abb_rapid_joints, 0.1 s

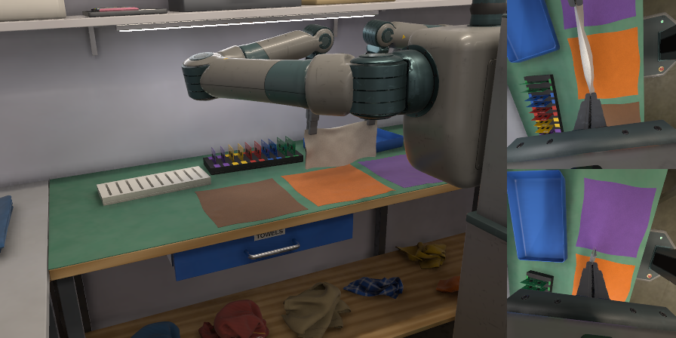R joints 91 27 -81 120 -91 98 3, 512 -72 165, 9 0 -100, -100 2 -9, 2. L joints 88 34 -78 122 88 -100 -4, 515 128 163, 10 0 -100, -99 2 -10, 2. Torso joints 653. Base. Camera -659 789 534, 87 -35 -34, -39 -92 -4
T_ROB_R: MoveAbsJ [90.5,27.2,-81.2,119.6,-90.8,98.0,2.9], vmax, fine, tool0;
T_ROB_R: g_MoveTo 2.1;
T_ROB_L: MoveAbsJ [87.7,34.5,-77.7,122.5,88.3,-100.3,-4.0], vmax, fine, tool0;
T_ROB_L: g_MoveTo 2.1;
Set_torso [652.9];
Set_base [0.0,0.0,0.0];

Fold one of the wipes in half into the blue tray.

T_ROB_R: MoveAbsJ [90.1,35.3,-81.6,125.1,-96.4,97.0,-1.3], vmax, fine, tool0;
T_ROB_R: g_MoveTo 0.8;
T_ROB_L: MoveAbsJ [89.6,27.3,-81.5,122.6,82.1,-98.4,3.8], vmax, fine, tool0;
T_ROB_L: g_MoveTo 1.3;
Set_torso [659.8];
Set_base [-0.1,0.1,0.0];
